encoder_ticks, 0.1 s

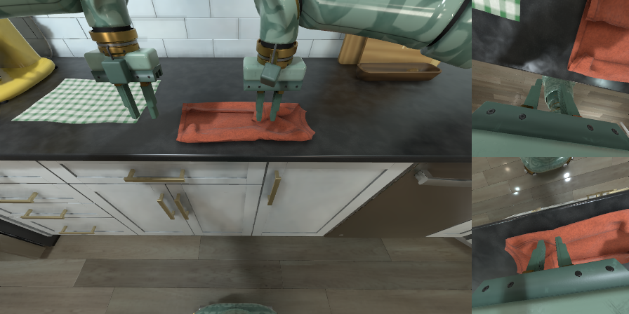R joints 120 20 -95 86 -111 112 -151, 537 -71 250, 0 0 -100, 0 100 0, 21. L joints 131 36 -110 89 -99 114 11, 523 204 267, -14 0 -99, 0 -100 0, 33. Torso joints 229. Base. Head 0 50. Camera 192 0 508, 64 0 -77, 0 -100 0
3413,2273,962,3022,788,3325,326,21,3537,2459,797,3062,921,3346,2176,33,229,0,0,2048,2048,2617

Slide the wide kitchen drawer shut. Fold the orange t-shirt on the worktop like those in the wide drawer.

3413,2273,962,3023,788,3325,327,21,3537,2459,797,3063,921,3346,2176,33,229,19,-4,2048,2048,2617
